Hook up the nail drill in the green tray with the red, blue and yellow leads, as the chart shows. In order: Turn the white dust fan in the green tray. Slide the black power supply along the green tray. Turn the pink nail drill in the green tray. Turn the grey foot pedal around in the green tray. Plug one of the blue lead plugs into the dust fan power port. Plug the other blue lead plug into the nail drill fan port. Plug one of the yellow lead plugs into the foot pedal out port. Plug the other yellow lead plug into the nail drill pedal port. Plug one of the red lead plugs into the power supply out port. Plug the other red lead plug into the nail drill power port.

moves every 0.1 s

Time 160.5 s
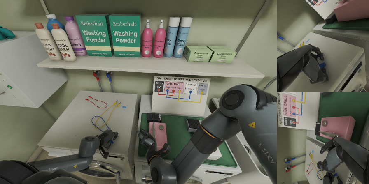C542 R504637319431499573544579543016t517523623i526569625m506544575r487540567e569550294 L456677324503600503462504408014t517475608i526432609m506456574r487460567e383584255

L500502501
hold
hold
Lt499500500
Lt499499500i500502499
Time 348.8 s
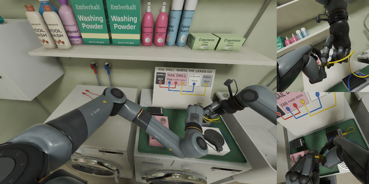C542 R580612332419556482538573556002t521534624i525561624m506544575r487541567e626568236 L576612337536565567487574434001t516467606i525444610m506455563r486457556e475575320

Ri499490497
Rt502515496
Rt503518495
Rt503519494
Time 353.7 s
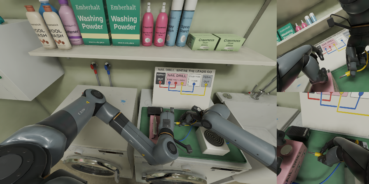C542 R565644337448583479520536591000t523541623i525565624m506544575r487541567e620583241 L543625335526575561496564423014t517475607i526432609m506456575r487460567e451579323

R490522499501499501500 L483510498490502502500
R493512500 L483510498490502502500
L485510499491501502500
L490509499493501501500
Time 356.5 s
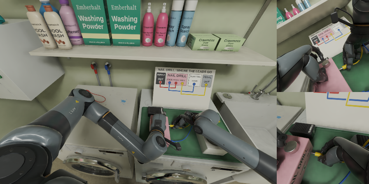C542 R558651337445581480518535592000t523541623i525565624m506544575r487541567e617589243 L536634334525586545491548413013t517474607i526432609m506456575r487460567e441578322

Lt503509501
R502501502 Lt503509502
hold
R501501501 Lt503509502
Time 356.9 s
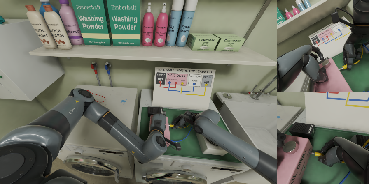C542 R558651338445581480518535592000t523541623i525565624m506544575r487541567e617589243 L536634334525586545491548413014t517474607i526432609m506456575r487460567e441578322

hold
R500501501t498502499
R498501501t498503498 Lt503509501
R497501501t498504497
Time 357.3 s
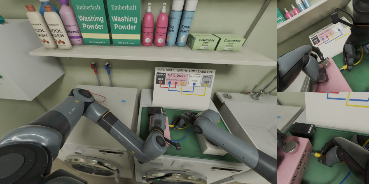C542 R558652338445581480518535592000t521537624i525562624m506544575r487541567e617589243 L536634334525586545491548413014t517474607i526432609m506456575r487460567e441578322

R496501501t499510495 Lt503509500
R495500501t501515494 Lt503510501
R494500500t503520493
R493501500
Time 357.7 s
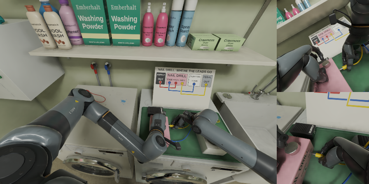C542 R556651338446582480519535592000t519539623i525562624m506544575r487541567e616590243 L536634334525586545491548413014t517475606i526432609m506456575r487460567e441578322

R493501500 Lt503510501
R493501501500499501500t507515495i499487496
R492501501t509513495i499486495
R492501501t511513495
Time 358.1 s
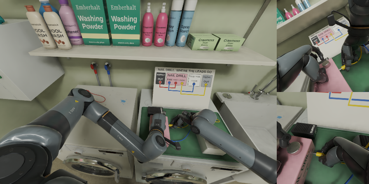C542 R555652338446581480518535592000t522543622i525561624m506544575r487541567e616590244 L535634335525586545490548413014t517475606i526432609m506456575r487460567e441578323

R493500502t509512495
R493498503t506512495
R493498503t502513494i499492497
hold
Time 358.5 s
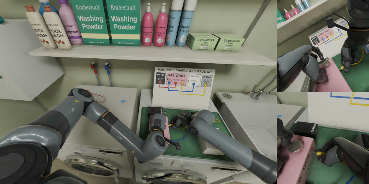C542 R553653338446581479519536592000t525543622i525559622m506544574r487541567e615591244 L535634335525586545490548413014t517475606i526432609m506456575r487460567e440578323

R493497503 L501510499501499499500
Lt504510501
hold
Rt499513494
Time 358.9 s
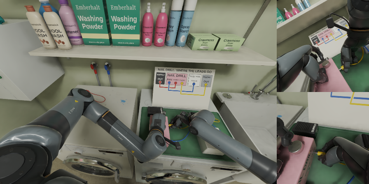C542 R553653338446581479519536592000t524544622i525559622m506544574r487541567e615591244 L535634335525586545491548413014t517475606i526432609m506456575r487460567e440578323

Rt498513494
Rt498513494
hold
Rt502512495 Lt504510501
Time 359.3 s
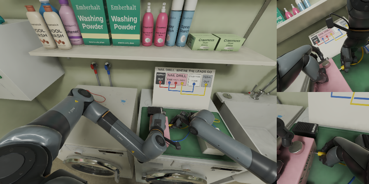C542 R553653338446581479519536592000t520545621i525560623m506544574r487541567e615591244 L535634335525586545491548413015t517475606i526432609m506456575r487460567e440578322

Rt504511495
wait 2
Lt505510501
hold
R495498502t498494501i500504503
R499499501t495477502i501509503
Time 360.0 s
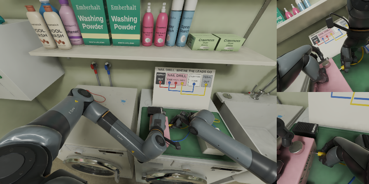C542 R553652338446581480519535592000t520542622i525560624m506544574r487541567e615591244 L535634335525586545491548413015t518475606i526432609m506456575r487460567e440578322

R503501500t494474502i501510503m500500502 Lt504510501
R504503499t496482501i501510501
Rt499497500i501510501 L503510498
R504503501t501504500i501511502 L504510498t502510501
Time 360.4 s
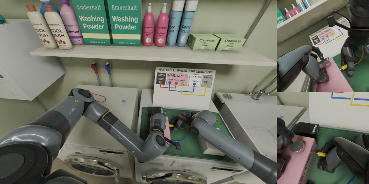C542 R554652337445581480518535592015t516522623i525563624m506544575r487541567e616591244 L536634335525586545491548413015t519475606i526432609m506456575r487460567e441578323

R505503501t501505500i501511502
R508502502i501511502 Lt502510501
R513500502i501511502
R515499502i501510502
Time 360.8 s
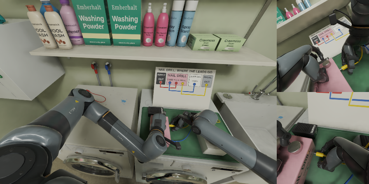C542 R556651338445581480518535592014t517526623i526569625m506544575r487541567e617590243 L536634335525586545491548413015t518475606i526432609m506456575r487460567e442578322

R515498502 Lt502510501
R513499502 Lt502510501
R509499502i500502500m500500499e503494501
Ri500497499 L502510499
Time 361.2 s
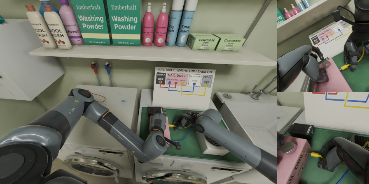C542 R560651338445581480518535592017t517526623i526574626m506544575r487541567e618588242 L536634334525586545491548413014t517475606i526432609m506456575r487460567e441578322

Ri499494499
Ri499493499
L502510498
hold
hold
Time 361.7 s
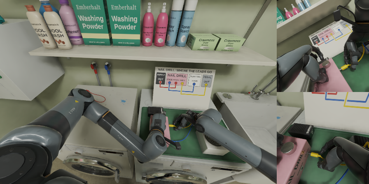C542 R560651338445581480518535592013t517526623i525567625m506544575r487541567e618587243 L536634334525586545491548413015t517475606i526432609m506456575r487460567e441578322

hold
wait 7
Rt504511500i499493500
Rt505516499i499485495
Ri499485495
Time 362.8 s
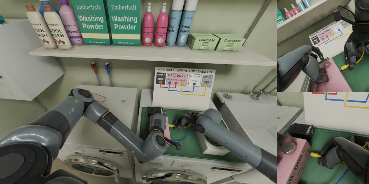C542 R560651338445581480518535592000t520537623i524558623m506544575r487541567e618587243 L536634334525586545491548413015t517475606i526432609m506456575r487460567e441578322

Ri499486494
Ri499486494
Rt502506499
Rt503510498i499487494
